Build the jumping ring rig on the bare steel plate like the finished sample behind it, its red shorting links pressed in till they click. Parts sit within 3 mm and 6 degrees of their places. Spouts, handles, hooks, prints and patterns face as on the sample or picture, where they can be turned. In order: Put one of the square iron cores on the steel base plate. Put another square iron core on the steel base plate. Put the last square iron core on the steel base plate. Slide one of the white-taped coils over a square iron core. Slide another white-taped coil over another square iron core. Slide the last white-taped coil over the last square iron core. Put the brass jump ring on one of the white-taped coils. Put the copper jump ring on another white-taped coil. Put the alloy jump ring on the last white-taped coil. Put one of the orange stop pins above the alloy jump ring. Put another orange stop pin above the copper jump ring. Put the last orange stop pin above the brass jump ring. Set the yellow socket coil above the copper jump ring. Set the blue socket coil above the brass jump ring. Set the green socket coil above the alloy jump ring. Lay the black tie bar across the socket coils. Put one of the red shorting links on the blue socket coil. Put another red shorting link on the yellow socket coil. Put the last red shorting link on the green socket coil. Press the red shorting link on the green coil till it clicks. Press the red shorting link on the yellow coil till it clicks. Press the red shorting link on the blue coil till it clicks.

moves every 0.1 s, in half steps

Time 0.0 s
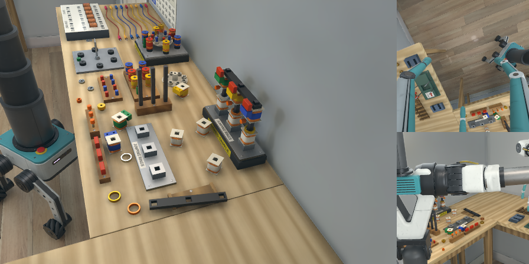C541 R332581357500600500548500588175t500404700i583548700m417548700e250515399

R500498504
R500498504 B500498502
B501494507
B502487514
B502479522
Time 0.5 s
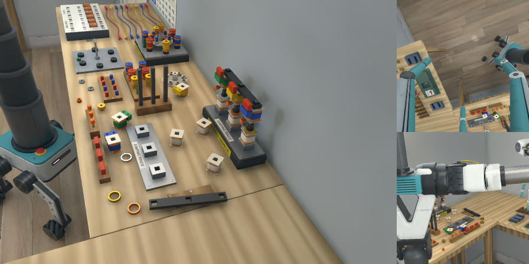C541 R336581355500600500545500589175t500404700i583548700m417548700e252515395

B503472529
B504466536
B506461543
B507456549
B508452554
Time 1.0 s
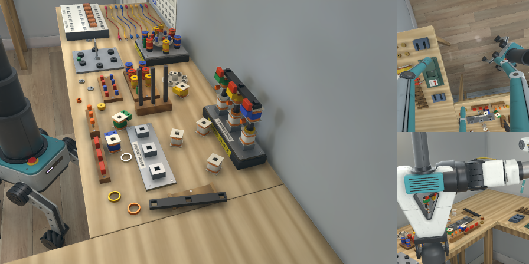C541 R353581338500600500532500595175t500404700i583548700m417548700e264515369

B508447559
B509443563
B510440566
B511438569
B511436571
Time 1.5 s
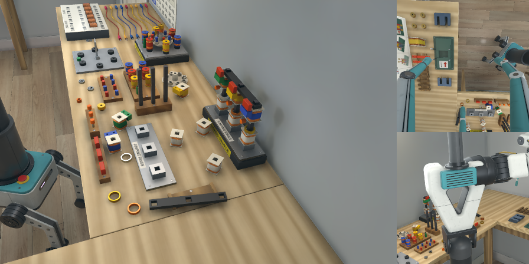C541 R387581320500600500509500600175t500404700i583548700m417548700e291515330

B511435572
B511435572
B511436571
B510437570
B510438568
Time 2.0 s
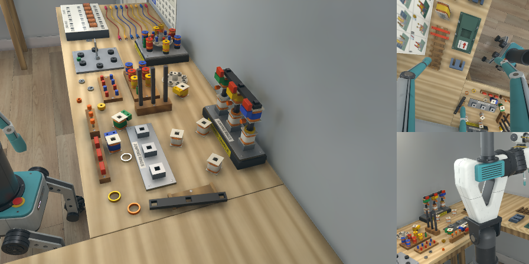C541 R427582309500600500484500599175t500404700i583548700m417548700e332515295

B510441565
B509445561
B508449557
B507453552
B506458546
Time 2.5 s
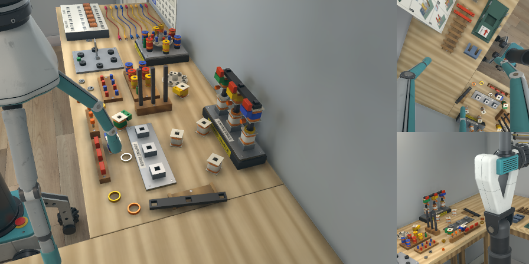C541 R460582308500600500464500593175t500404700i583548700m417548700e372515274

B505464540
B504470533
B503476526
B502483519
B501490511
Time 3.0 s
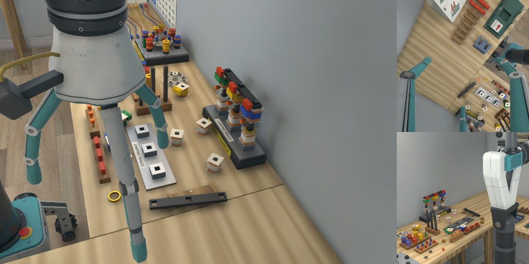C541 R477582310500600500455500589175t500404700i583548700m417548700e395515266

hold
hold
hold
hold
hold
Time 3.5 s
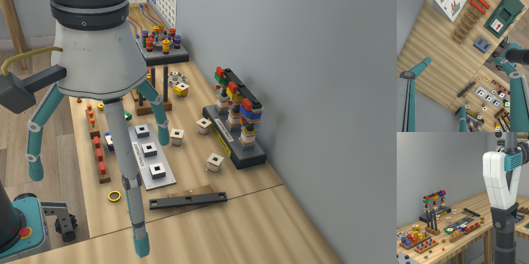C541 R477581311500600500455500589175t500404700i583548700m417548700e396515266

hold
hold
hold
hold
hold
R496494502e498490500
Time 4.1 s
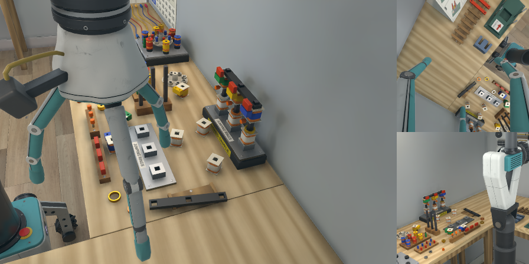C541 R477581310500600500455500589175t500404700i583548700m417548700e396515266

R496484500e496458502
R496468500e494420504
R498456502e494396508
R498456504e496394510
R498470504e496414510
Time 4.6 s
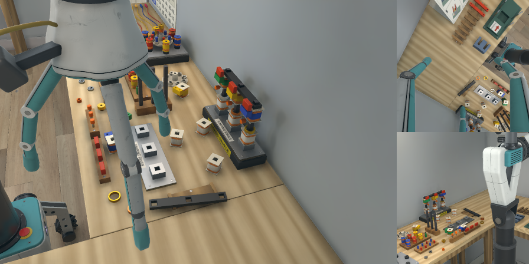C541 R477575310500600500455500589175t500404700i583548700m417548700e395500267

Re498446508
hold
hold
hold
hold
R498510522500500496500t500501500i499500500m501500500
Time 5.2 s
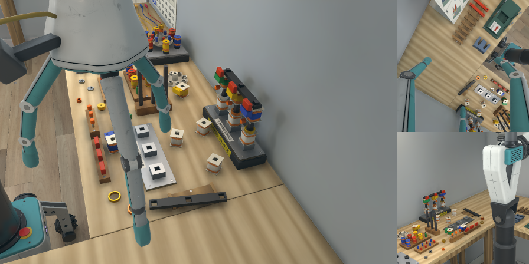C541 R477574310500600500455500589175t500404700i583548700m417548700e395493268

R500526546500500492500t500507500i494497500m506497500
R504546578500500486500t500512500i490494500m510494500
R506560600500500482500t500511500i490494500m510494500
R508570612502498480500t500511500i491494500m509494500
R508574614502498478500t500511500i491495500m509495500
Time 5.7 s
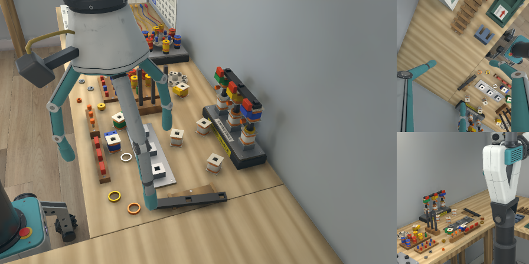C541 R479584325509600500455505589149t500419700i570540700m430540700e401498269

R510574614502498478500t500511500i491495500m509495500
R508576614502498476500t500511500i491495500m509495500
R508574612504496476500t500511500i491495500m509495500
R506576612504494474500t500511500i490494500m510495500
R502574612506494474500t500511500i490494500m510494500
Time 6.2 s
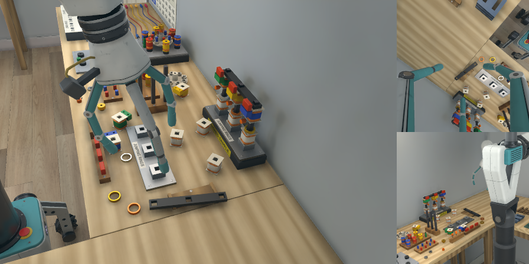C541 R483600349526597502454511588113t500438700i555532700m445532700e413513273

R498576614506494474500t500511500i490494500m510494500
R492572614510494474500t500511500i490494500m510494500
R484568614512492472500t500512500i490494500m510494500
R472562616516492472500t500512500i490494500m510494500
R462556616518492472500t500512500i489494500m510494500
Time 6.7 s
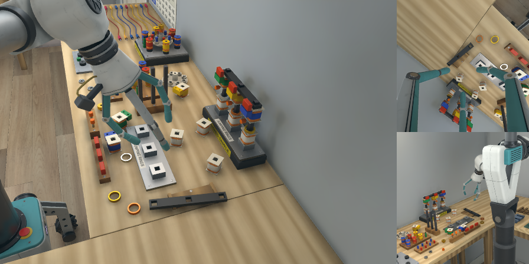C541 R482616373543590510452514587074t500458700i538522700m462522700e422536282

R452548616522494472500t500512500i489494500m511494500e500594534
R444540614524494474500t500513500i489494500m511494500
R436534614528496474500t500513500i489494500m511494500
R430528612530496474500t500506500i495497500m510494500
R424524612530500474500t500503500i495497500m505497500
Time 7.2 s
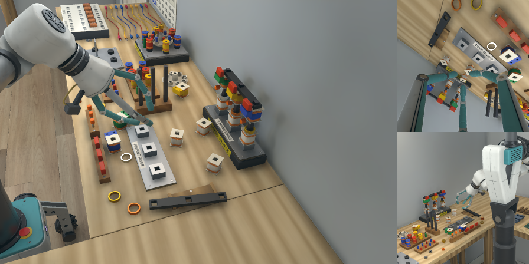C541 R472624399558577526451507587036t500477700i522513700m479512700e421559291

R422522612530502474500t500504499i496497499m503498499
R424524614530504472500t500509498i490494497m508495497
R428526614528506470500t500499500i499499500m501500500e442614576
R436532616526508468500t500496501m498501501e440612592
R442540618522512466500e438608606
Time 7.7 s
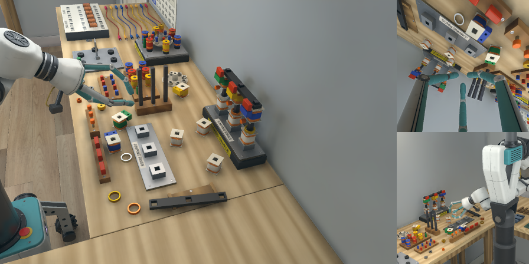C541 R457629423573557538455499589028t500479699i517510699m483510699e409586307

R454546616518514462500e438598618
R464548610514514462500e446582620
R476542592510512468500
R484534570506508476500
R492518540
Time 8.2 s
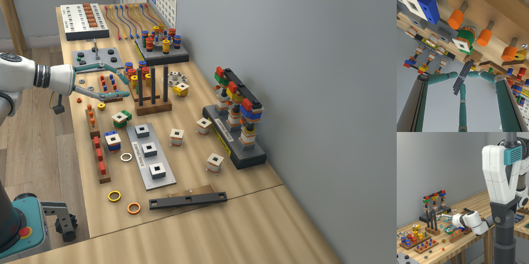C541 R451637445588534535463499593030t500478700i518510700m482511699e398603332

R496508516502502494500
hold
hold
hold
R498498502
hold
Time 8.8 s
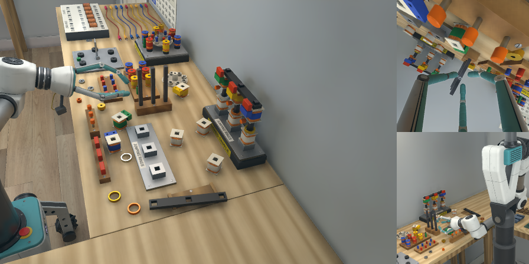C541 R451638447589531534464499593030t500478700i518510700m482511699e397604335

hold
hold
hold
R496496502
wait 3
R510502506
R524506512
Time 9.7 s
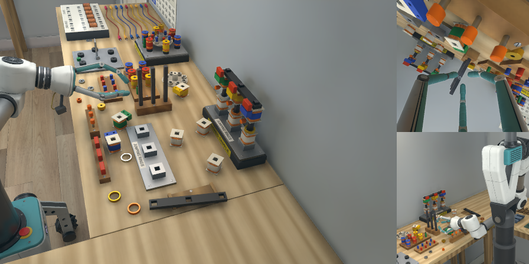C541 R451638447589531534464499593030t500478700i518510700m482511699e397604335

R538508518498502498500
R544508520
R540504518
R534500514
R520498508
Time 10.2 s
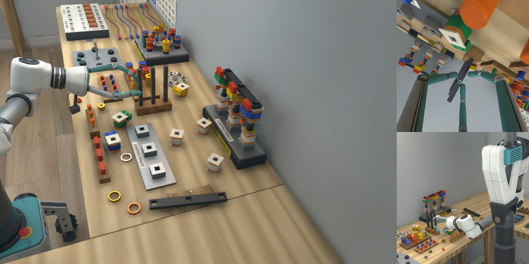C541 R460640451589531533465501594030t500478700i518510700m482511699e400604339

hold
R500498502
Rt500503500i497499500m502499500
Rt500506500i495498500m504498500
Rm504498500
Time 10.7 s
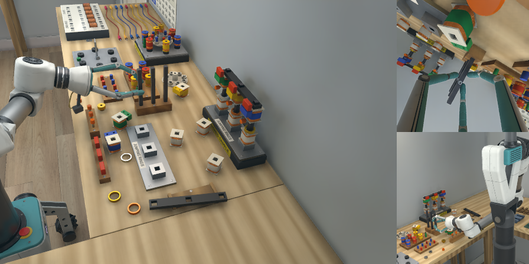C541 R461640451589531533465501594025t500482700i516509700m483510699e401604339

Rt500506500i496497500m504498500
Rt500506500i496497500m504497500
Rt500502500i496497500m504497500
Rt500500499i495496500m500499500
Ri495496499
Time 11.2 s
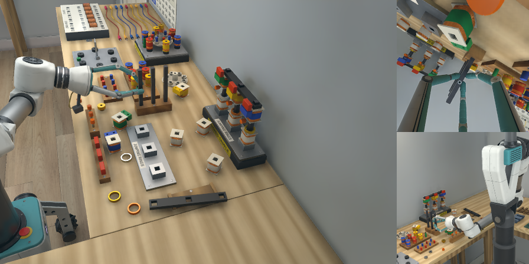C541 R461640451589531533465500594016t500485700i511507700m488507700e401604339

Ri494496499
Rt500501500i494496499
hold
Ri495495499
Rt500505498i495495497m506497498
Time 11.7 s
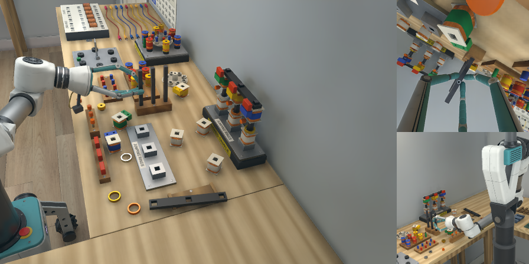C541 R461640451589531533465500594014t500483700i506505700m487507700e401604339

Rt500510497i490493495m511494496
Rt500512496i488491494m512493495
Ri490491495m507495497
Rt500511496m506495497
Ri491490495
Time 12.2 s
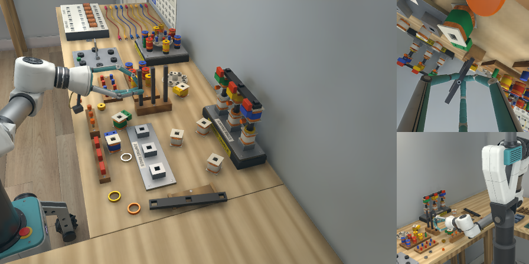C541 R461640451589531533465501594007t500485699i503505699m493505698e401604339

hold
hold
R498480500
R498462500i492489496m506494498e512494492
R498446498e514492490
R500442490
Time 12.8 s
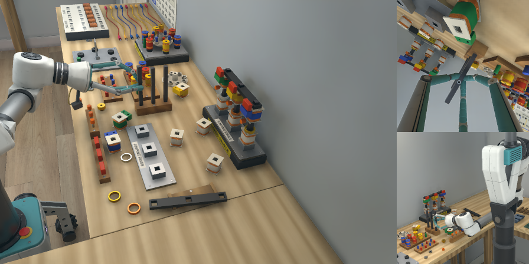C541 R461635451589531534465500594007t500485699i503505699m493505698e402603339

R508456458
R518474422
R526488394498500498500
R532494382i492489495m505493497e518448388
R532496378498502498500e520440388
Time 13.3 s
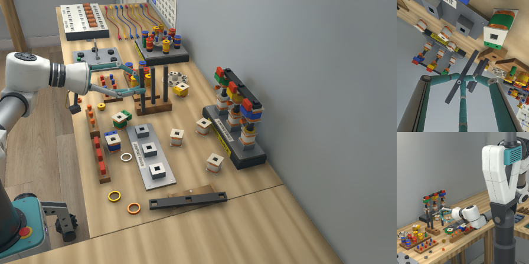C541 R466630435589531533464501593007t500485699i503505699m493505698e404597323

R532496378498502498500e518432390
R530496378e514426394
R532494380498502498500
R532494380
R532496380498502498500i493489496
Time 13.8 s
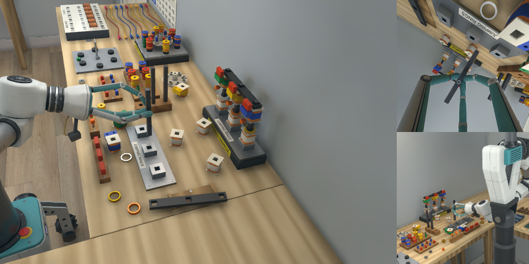C541 R473630409590531532465503594007t500485699i503504699m493504698e407582301

R532496378
R528498384
R524502406498502498500i493488495m504494498
R516508434e508446464
R508510464
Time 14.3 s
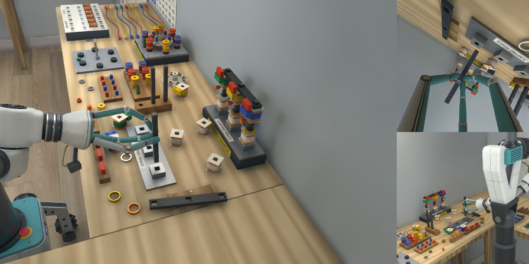C541 R479630387590530531466504594007t500484699i503504699m493504698e408566286

R502504484498500500500
hold
hold
hold
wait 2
R498500502500500498500
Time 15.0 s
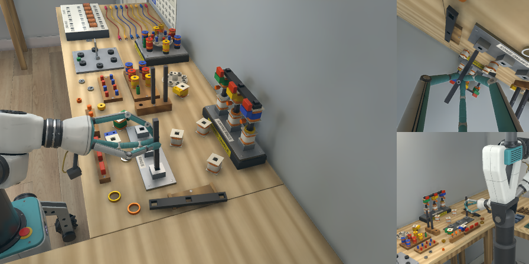C541 R480631384590531531466504594007t500484699i503504699m493504698e409564286

R496504504
R494508506500498496500
R494508506500498496500i494488495m503494498
R494506504
R496506504
